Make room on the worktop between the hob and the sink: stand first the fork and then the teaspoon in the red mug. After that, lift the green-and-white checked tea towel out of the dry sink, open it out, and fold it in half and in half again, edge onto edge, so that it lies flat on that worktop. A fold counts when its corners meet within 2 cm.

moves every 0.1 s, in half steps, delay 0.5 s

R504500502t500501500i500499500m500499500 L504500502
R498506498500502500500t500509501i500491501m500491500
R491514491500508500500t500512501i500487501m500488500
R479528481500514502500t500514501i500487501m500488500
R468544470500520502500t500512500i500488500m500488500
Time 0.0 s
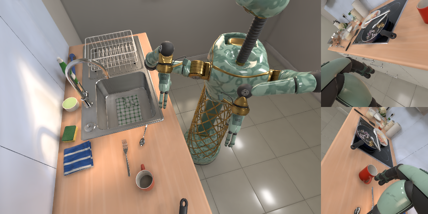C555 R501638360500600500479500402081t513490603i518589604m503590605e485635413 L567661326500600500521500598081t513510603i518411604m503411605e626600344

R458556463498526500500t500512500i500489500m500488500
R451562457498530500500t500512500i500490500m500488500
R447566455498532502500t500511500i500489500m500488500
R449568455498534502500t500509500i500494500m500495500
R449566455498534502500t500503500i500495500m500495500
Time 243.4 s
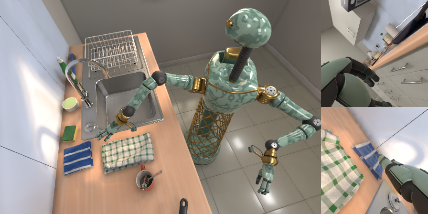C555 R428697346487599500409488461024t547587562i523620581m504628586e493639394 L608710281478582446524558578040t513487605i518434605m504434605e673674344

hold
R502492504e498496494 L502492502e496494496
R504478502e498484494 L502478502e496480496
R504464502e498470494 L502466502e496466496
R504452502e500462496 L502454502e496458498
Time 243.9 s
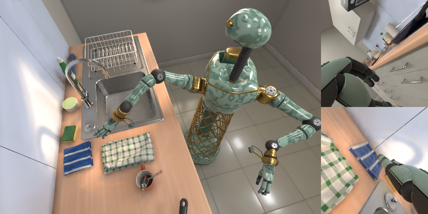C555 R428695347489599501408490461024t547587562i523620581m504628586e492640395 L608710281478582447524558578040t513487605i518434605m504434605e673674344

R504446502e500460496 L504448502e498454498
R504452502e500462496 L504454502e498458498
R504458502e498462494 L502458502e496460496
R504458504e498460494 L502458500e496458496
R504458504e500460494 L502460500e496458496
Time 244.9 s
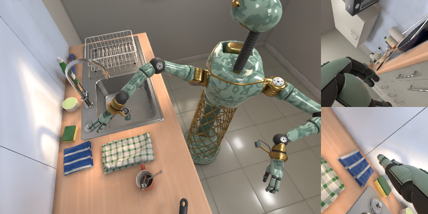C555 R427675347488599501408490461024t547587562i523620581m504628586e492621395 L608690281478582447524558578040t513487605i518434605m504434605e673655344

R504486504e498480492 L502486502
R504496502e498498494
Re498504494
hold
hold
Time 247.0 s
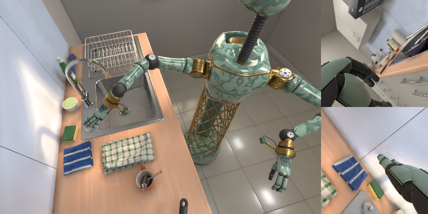C555 R427665347488599501408490461024t547587562i523620581m504628586e485626403 L608680281478582447524558578040t513487605i518434605m504434605e673644344

hold
Re498512494
R516496503498496500500
R532496508498494498500
R555492511498490498500
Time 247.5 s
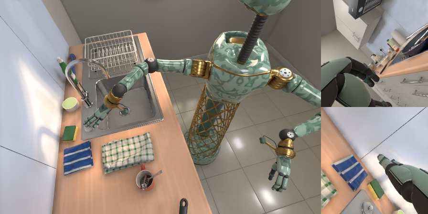C555 R427665347488599501408490461024t547587562i523620581m504628586e484631403 L608680281478582447524558578040t513487605i518434605m504434605e673644344

R577492513500484496500
R591492516500482494500
R601492516500480494500
R605492516500478494500
R605492516500478492500
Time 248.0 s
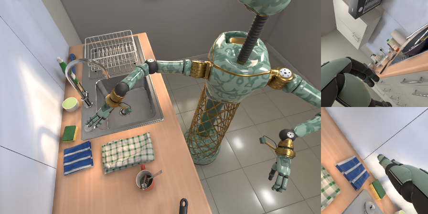C555 R434665348489599500410490457024t547587562i523620581m504628586e484635409 L608680281478582447524558578040t513487605i518434605m504434605e673644344

R599494516500480492500
R589494515500480494500
R571494512500484494500
R550496507500490494500
R528498504
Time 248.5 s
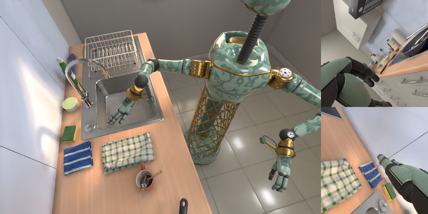C555 R460662352493600498420493441024t547587562i523620581m504628586e486643419 L608680281478582447524558578040t513487605i518434605m504434605e673644344

R512500503500498498500
hold
hold
hold
hold
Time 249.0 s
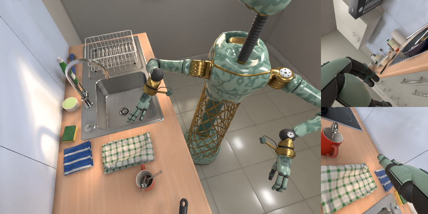C555 R476661355497600497427496432024t547587562i523620581m504628586e487645421 L608680281478582447524558578040t513487605i518434605m504434605e673644344

R502498500
hold
R502500500
hold
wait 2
Rt506496503i499498504m500499501
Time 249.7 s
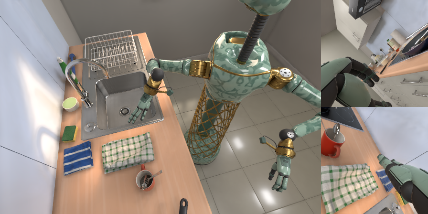C555 R477661355498600497427497432024t547587562i523620581m504628586e487645421 L608680281478582447524558578040t513487605i518434605m504434605e673644344

Rt518477514i498489511m500492507
Rt514452530i496481517m499479515
Rt490431537i496474518m499472516
Rt452424528i497480511m500475511
Rt456448514m500483506
Rt468471501m500489502
Rt487487497
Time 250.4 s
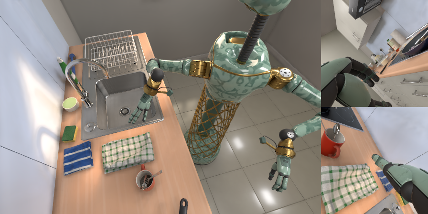C555 R477661355498600497427497432034t563567576i520609593m504619594e487645421 L608680281478582447524558578040t513487605i518434605m504434605e673644344

Rt493494498
hold
R498502498t498509501i500487502m500492500
R489510489500504500500t500512501i500484501m500488500
R477524477502508500500t500513501m500489500
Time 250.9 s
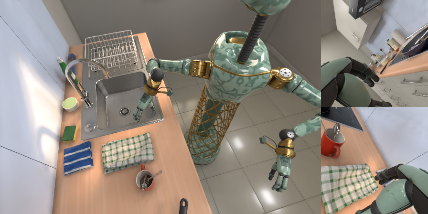C555 R477661355498600497427497432081t516492604i518589604m503590606e487645421 L608680281478582447524558578040t513487605i518434605m504434605e673644344

R466536464502512502500t500504500i500496500m500495500
R455544451502514502500t500504500i500499500m500495500
R447550445502516502500t500502500i500497500m500499500
R445554443504518502500t500507500i500494500m500498500
R445554443502518502500t500501500i500499500
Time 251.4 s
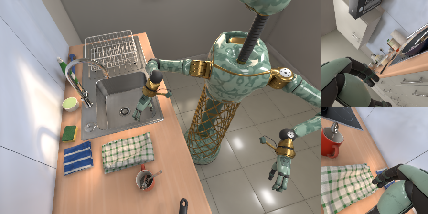C555 R474664352498600498425497434063t513501605i517574605m503579605e486644419 L608680281478582447524558578040t513487605i518434605m504434605e673644344

R444552440502518504500i500503500m500498500
R444552440502518504500e510484404
R447550445502518502500i500502500e518502397
R453548449502516502500
R462538458500512502500
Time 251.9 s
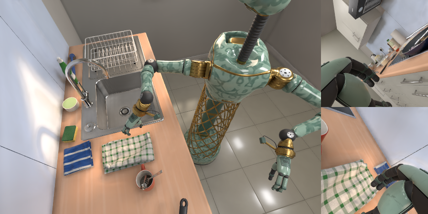C555 R459678336497600502416499446053t513507605i517570605m503575605e484635405 L608680281478582447524558578040t513487605i518434605m504434605e673644344

R474526470498508502500
R487514485498506502500
R498504498
hold
hold
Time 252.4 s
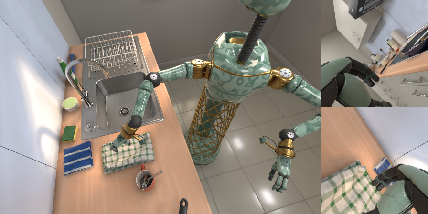C555 R444692321497600506408500460056t513505605i518574605m503574605e489635379 L608680281478582447524558578040t513487605i518434605m504434605e673644344

hold
hold
hold
R508498504
R508498506
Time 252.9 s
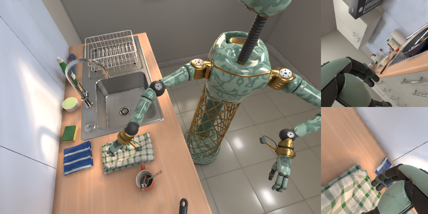C555 R442694319496600505407499462056t513505605i518574605m503574605e492638374 L608680281478582446524558578040t513487605i518434605m504434605e673644344

hold
hold
hold
R505504516498496500500t500495500i500505500m500505500
R506512530496492500500t500492500i500508500m500508500
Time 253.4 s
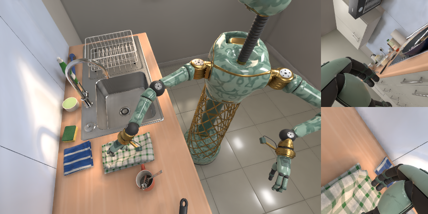C555 R442694319496600505407499462056t513505605i518574605m503574605e492638375 L608680281478582447524558578040t513487605i518434605m504434605e673644344

R505522546494488498500
R505530556492486498500
R507544551494488498500
R508554535496492498500
R505548516498496498500
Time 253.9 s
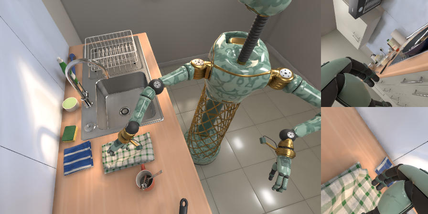C555 R442695322496600504409498459064t513501605i518578605m503578606e489637379 L608680280478582447524558578040t513487605i518434605m504434605e673644344

R504532506
R506516502
hold
hold
hold
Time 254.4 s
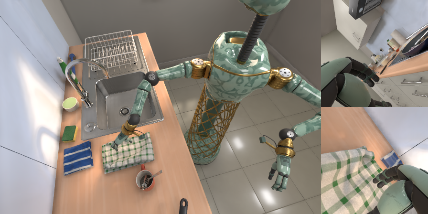C555 R443708332498600499413498451072t513497605i518581605m503582605e485640390 L608680281478582446524558578040t513487605i518434605m504434605e673644344

hold
hold
R502498500
hold
hold
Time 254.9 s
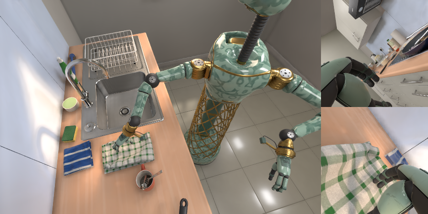C555 R443710332499600499413498451072t513497605i518581605m503582605e486641390 L608680281478582447524558578040t513487605i518434605m504434605e673644344

hold
hold
R504502504
R504508502
R504510502
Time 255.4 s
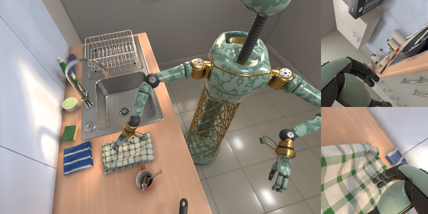C555 R443710332499600499413498451072t513497605i518581605m503582605e486641389 L608680281478582447524558578040t513487605i518434605m504434605e673644344

R504510502
R506510502
R506508504
R504512504
hold
R502500502
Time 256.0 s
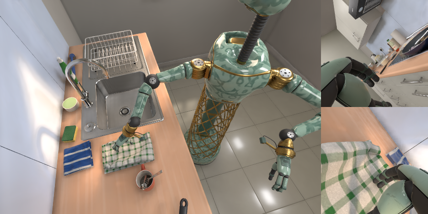C555 R442712332499600499413498451072t513497605i518581605m503582605e486642388 L608680281478582447524558578040t513487605i518434605m504434605e673644344

hold
Rm500499500
hold
Rt501501500
hold
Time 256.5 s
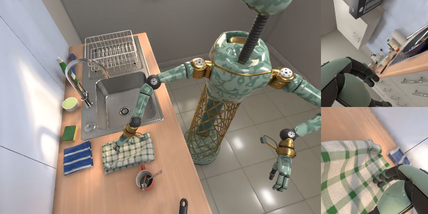C555 R443712332499600499413498451072t512498605i518581605m503582605e486642387 L608680281478582447524558578040t513487605i518434605m504434605e673644344

R508500506
R519502509
R533502512
R545502515
R553502517
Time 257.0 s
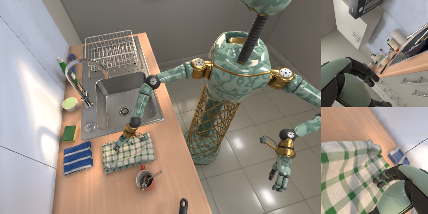C555 R443712332499600499413498451072t513496604i518581605m503581605e486642388 L608680281478582447524558578040t513487605i518434605m504434605e673644344

R555502517
R555502517
R553502517
R553502517
R555502517
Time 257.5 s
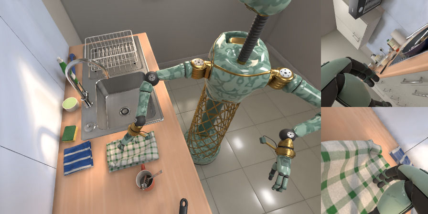C555 R452712334498600499413498451072t513497605i518581605m503582605e485641394 L608680281478582447524558578040t513487605i518434605m504434605e673644344

R553502517m501499500
R553502517t501499499
R549502515
R541502513m500499500
R529502510t500499500
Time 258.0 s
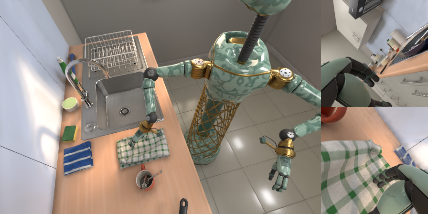C555 R466712338498600499413498451072t513497605i518581605m503582605e484640399 L608680281478582447524558578040t513487605i518434605m504434605e673644344

R516502507
hold
Rt500499501
hold
Rm499499501
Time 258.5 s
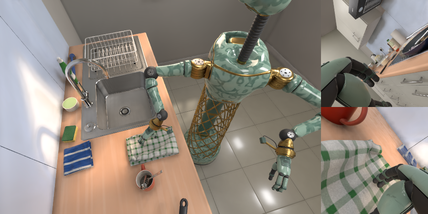C555 R477712341498600499413498451072t513497604i518581605m504582605e484640400 L608680281478582447524558578040t513487605i518434605m504434605e673644344

Re501490486 Le500500498
R502502502500500502500t499500500e499484480
Rt500501500i500498500m500499500e501478476 Le496500496
Rt500506501i500495501m500498500e503474476
Rt501510502i500493501m500496500e506472472
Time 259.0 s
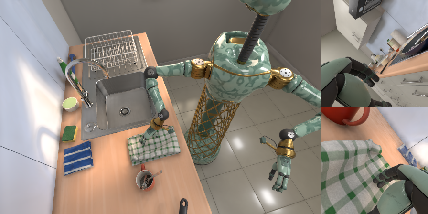C555 R477712341499600499413498451073t513496605i518581605m504581605e484640400 L608680281478582447524558578040t513487605i518434605m504434605e673644344

Rt501510501i500494501e508468466
Ri500497500e510466465
Rt501506500e515466457
R496498502t500502500i500501500e516462461
R496482502t500501500e513466479
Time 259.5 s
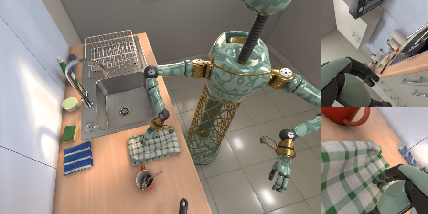C555 R478712341498600499413498451068t512498605i518577606m503580606e485634395 L608680281478582447524558578040t513487605i518434605m504434605e673643344

R492466500498496504500t500499500i500502500e506472504
R488456499498486504500t500494499i500507499m500504500
R482460497496478504500i500506499
R478476493496470504500
R475490488496466506500
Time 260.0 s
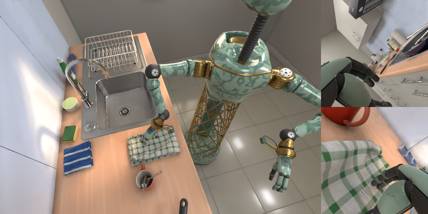C555 R477711341498600499413498451061t513503606i518575606m503578606e488625388 L608681280478582447524557578040t513487605i518434605m504434605e673644344

R473494486496464506500
R473496486496464504500
R475496486496464504500
R475494488494464504500
R475494490494464502500
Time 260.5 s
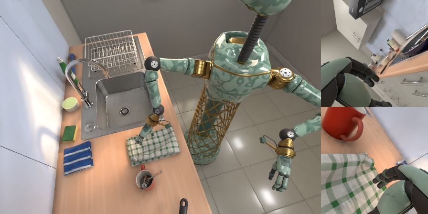C555 R472703339495600495426493433071t512498605i518581605m503581606e487621395 L608680281478582446524558578040t513487605i518434605m504434605e673644344

R475494488496466504500
R477496489496466504500
R479496489496466504500
R479496491496468504500
R482496493496474502500
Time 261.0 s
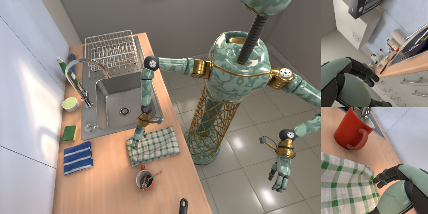C555 R464702334496599489454488412071t512498605i518581605m503582606e486623398 L608680281478582447524558578040t513487605i518434605m504434605e673644344

R488494495496482502500
R496494498498488502500
hold
hold
hold
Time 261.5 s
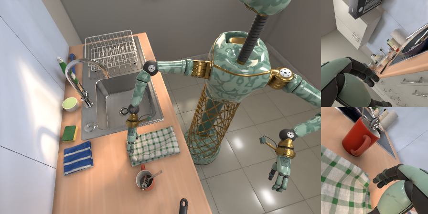C555 R457702330497599484483484403071t512498605i518581605m503582606e485630397 L608680281478582447524558578040t513487605i518434605m504434605e673644344

R504502500498498500500t500503500i500497500m500498500
R504506496498494500500t500511500i500488500m500489500
R506508492498492500500t500511500i500488500
R509508491498492500500t500510500i500489500m500489500
R509508491498492500500t500510500i500488500m500488500
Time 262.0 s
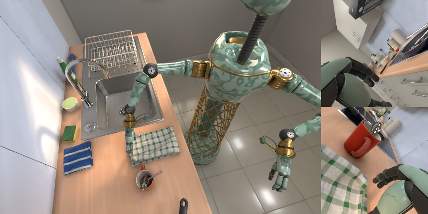C555 R456701330497599483489483402071t512498605i518581605m503582606e485632396 L608680281478582447524558578040t513487605i518434605m504434605e673644344

R506508492496492502500t500510500i500488500m500488500
R506508494496492500500t500510500i500487500m500487500
R506508496498494500500t500510500i500494500m500494500
R506510498t500506500i500495500m500494500
R504510500t500504499i500496499m500496499
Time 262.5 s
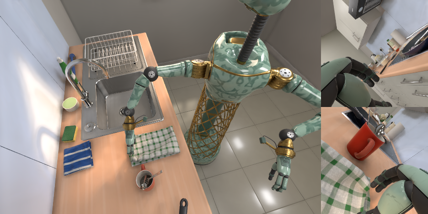C555 R456704327499598481495481402042t513511605i517565606m503567606e485635393 L608680281478582447524558578040t513487605i518434605m504434605e673644344

R504508502t500503500i500498500
R504508502t500503499i500498499
R504510502t501507498i500496499m500497499
R504510502500498500500t500501500i500501500m501500500
hold
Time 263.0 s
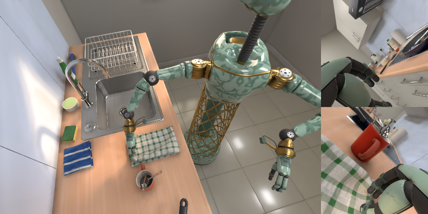C555 R457707325500598479500479402017t513523605i517553605m503554606e485639391 L608680281478582447524558578040t513487605i518434605m504434605e673644344

Rm500501501
hold
hold
R504498504
R504502504
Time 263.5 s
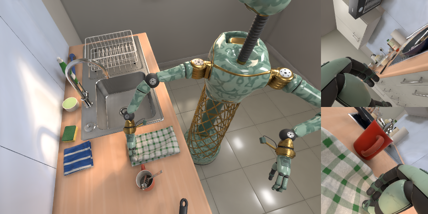C555 R457710325500598479501479402012t513527604i517551605m504552605e486641389 L608680281478582447524558578040t513487605i518434605m504434605e673644344

R504508502
R504510502
R504510502
R504508502
R504496502
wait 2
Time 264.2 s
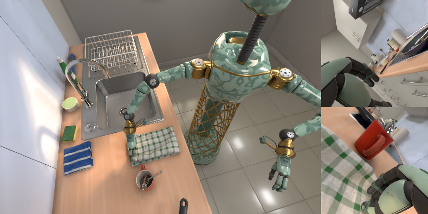C555 R457711325500598479501479402014t513526604i517552605m503552606e486643389 L608680281478582447524558578040t513487605i518434605m504434605e673644344

hold
R504498504
hold
hold
R504502502
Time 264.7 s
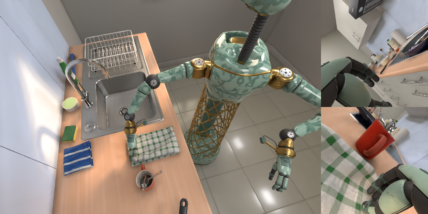C555 R457711325500598480501480402013t512526604i517552605m503552606e486643388 L608680281478582447524558578040t513487605i518434605m504434605e673644344

R504504502498502500500
R504502504
Rt500498501
Rt501497501
R504500502
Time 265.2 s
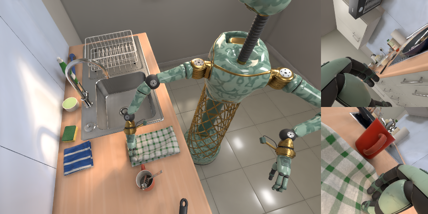C555 R457711325500598479501479402013t513527604i517552605m503552606e486643388 L608680281478582447524558578040t513487605i518434605m504434605e673644344

Rt501496501
hold
Rt501496501
hold
R504502502502500500500t501492501i500503501m500503500
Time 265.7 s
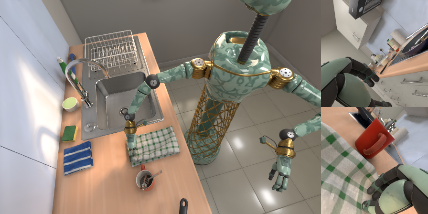C555 R457712325500598479500479402012t512528604i517552605m503552606e486643389 L608680281478582447524558578040t513487605i518434605m504434605e673644344

R504500498506500498500t501482500i500511500m500512499
R504500494512498499500t501471499i500519500m500519500
R504500494512498501500t501463496i500523500m500523500
R504500496508500500500t501466495
R502502498504500500500t501474494i500510499
R502500496502500500500t503487496
R502498496504500500500t502496499i500501500
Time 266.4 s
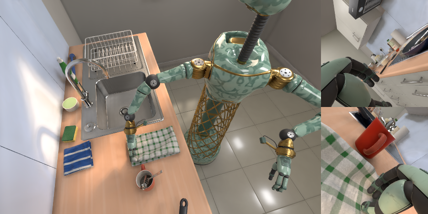C555 R457711325500598482500482402027t513520604i518559606m503560605e487642386 L608680281478582447524558578040t513487605i518434605m504434605e673644344

R504496496t500503501m500501500
R506498496502500500500t497513504
R506500496502500500500t497516504
R504500496504500500500t498514504
R504500496t500511502
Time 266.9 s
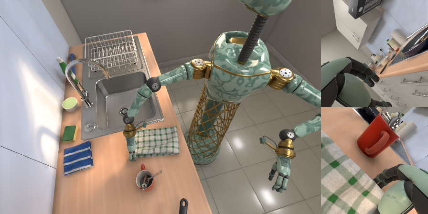C555 R457712323500599489500489401081t515481599i518580605m503579605e488642382 L607680281478582447524558578040t513487605i518434605m504434605e673644344

R504500496502500500500t500507501i500499500m500499500
R502500496t500509501i500496500m500497500
R504500496t500511501i500493501m500496500
R504500496502500500500t500508501i500496501
R504500496t500504500i500498500
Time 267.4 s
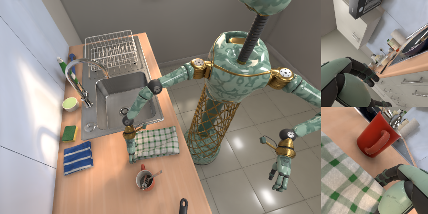C555 R457712321500600492500492400071t513496604i518580606m503580605e490643379 L608680281478582447524558578040t513487605i518434605m504434605e673644344

R504500496t500500499i500501500
R504500496500500500500t500499500
R504500496i500501499m500499500
R504500500500500500500
Rt500501500
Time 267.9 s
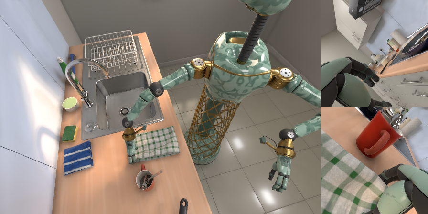C555 R457712320500600494500494400057t513506605i518574606m503576605e491645377 L608680281478582447524558578040t513487605i518434605m504434605e673644344

Rt501501500
hold
hold
R504496502500502502500t500506500i500497501m500498500
R506492502500504502500t501511500i500493501m500496500
